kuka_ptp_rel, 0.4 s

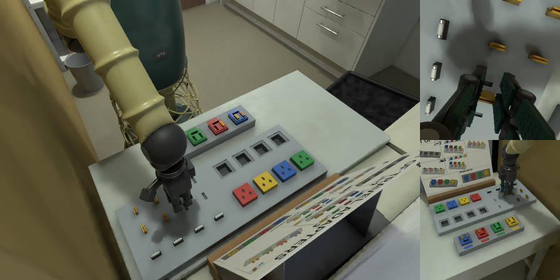R joints 144 5 3 104 -9 -41 99, 740 -228 79, 0 0 -100, -100 4 0, 21. Torso joints 442. Camera 1062 -315 705, -55 32 -77, 55 84 -4

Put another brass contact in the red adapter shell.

PTP_REL {A1 4.96, A2 -3.87, A3 3.71, A4 6.68, A5 2.22, A6 1.75, A7 4.09}
GRIP(0.2)
